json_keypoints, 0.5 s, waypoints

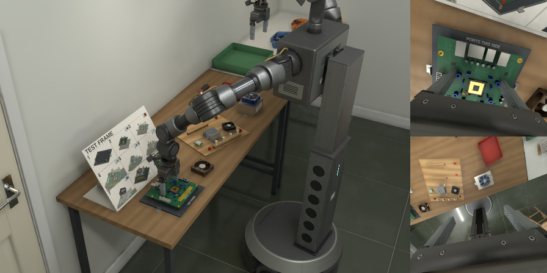R 376 -90 489, 0 0 -100, 0 -100 0, 110. L 333 672 42, 0 0 -100, 15 -99 0, 97. Base. Camera -740 1876 1400, 49 -67 -56, -80 -59 1
{"right": {"points": [376.3, -89.9, 609.4, 376.3, -25.0, 489.3, 376.2, -155.0, 489.5]}, "left": {"points": [332.3, 672.4, 162.4, 341.7, 614.5, 42.5, 324.0, 730.2, 42.3]}, "base": [0.0, 0.0, 0.000]}

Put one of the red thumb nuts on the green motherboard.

{"right": {"points": [376.3, -89.7, 609.4, 376.3, -24.8, 489.4, 376.2, -154.8, 489.5]}, "left": {"points": [332.9, 669.9, 180.4, 343.7, 605.6, 60.5, 323.0, 733.9, 60.2]}, "base": [-0.1, 0.0, 0.000]}
